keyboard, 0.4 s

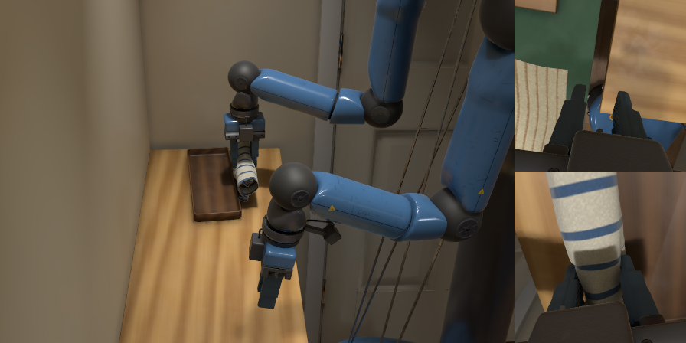R -24 910 1555, 0 100 0, -99 0 -13, 38. L 24 836 975, -17 99 0, -1 0 100, 30. Base. Camera 978, 0 52 86, 100 -1 0

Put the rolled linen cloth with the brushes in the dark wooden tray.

R> a39 f16 s5 x6
